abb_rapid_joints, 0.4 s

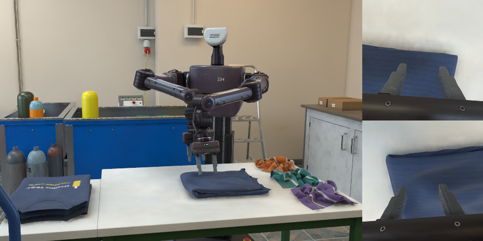R joints 95 21 -105 97 -69 -1 142, 477 -15 902, 10 10 -99, -41 91 5, 52. L joints 87 0 -98 43 -77 -16 -23, 663 70 901, 29 18 -94, 41 -91 -5, 52. Torso joints 727. Base. Camera 2141 333 1349, -96 -24 -16, -25 97 0
T_ROB_R: MoveAbsJ [95.3,20.7,-104.8,97.2,-69.2,-1.2,142.4], vmax, fine, tool0;
T_ROB_R: g_MoveTo 52.0;
T_ROB_L: MoveAbsJ [87.0,0.4,-97.7,43.4,-77.3,-16.3,-23.2], vmax, fine, tool0;
T_ROB_L: g_MoveTo 52.1;
Set_torso [726.9];
Set_base [0.0,0.0,0.0];

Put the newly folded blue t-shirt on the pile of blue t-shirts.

T_ROB_R: MoveAbsJ [95.5,19.4,-104.6,97.2,-69.9,-1.4,143.6], vmax, fine, tool0;
T_ROB_L: MoveAbsJ [87.2,2.1,-97.3,45.9,-77.5,-16.6,-22.6], vmax, fine, tool0;
Set_base [15.5,-42.5,-0.1];
